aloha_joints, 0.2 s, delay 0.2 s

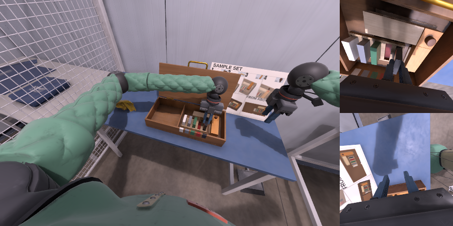R joints 75 74 -71 131 89 -96 153, 566 -364 179, 0 0 -100, -99 11 0, 40. L joints 76 19 -87 109 94 -95 84, 573 -113 73, -29 3 -96, -11 -99 0, 15. Torso joints 681. Base. Head 12 48. Camera 140 11 588, 65 14 -74, 20 -98 -1
[1.334, 0.330, -1.513, 1.897, 1.638, -1.657, 1.464, 0.14, 1.305, 1.291, -1.244, 2.287, 1.553, -1.673, 2.668, 0.36, 0.681, 0.000, 0.000, 0.000, 0.202, 0.830]

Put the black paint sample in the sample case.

[1.328, 0.331, -1.515, 1.897, 1.630, -1.650, 1.451, 0.00, 1.305, 1.291, -1.244, 2.287, 1.553, -1.673, 2.668, 0.36, 0.681, 0.000, 0.000, 0.000, 0.202, 0.830]
